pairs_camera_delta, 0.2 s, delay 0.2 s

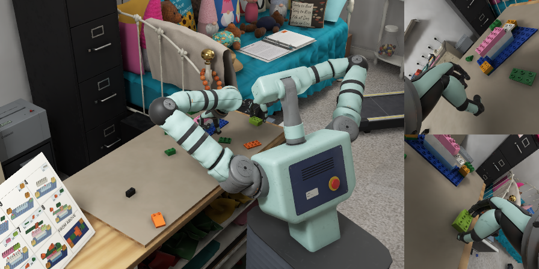R 232 -72 2105, -1 84 54, -71 -38 59, 50, tips 13 8 105, 20 71 105, 5 71 106. L 27 -9 1907, 1 85 52, 82 29 -50, 27, tips 13 -12 90, 13 -67 91, 5 -36 63. Base. Camera 1092, -1 -85 -53

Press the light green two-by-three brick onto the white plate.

R: position x=-1 y=-16 z=-10 rotation rx=-1.0 ry=-12.3 rz=-8.7 grip=+1 thumb thumb_x=+0 thumb_y=+0 thumb_z=+0 index index_x=+0 index_y=-1 index_z=+0 middle middle_x=+0 middle_y=+0 middle_z=+0 | L: position x=+0 y=+0 z=+0 grip=+1 thumb thumb_x=+0 thumb_y=+1 thumb_z=+0 index index_x=+0 index_y=+0 index_z=+0 middle middle_x=+0 middle_y=+0 middle_z=+0 | base forward=+0 left=+0 turn_left=+0.0
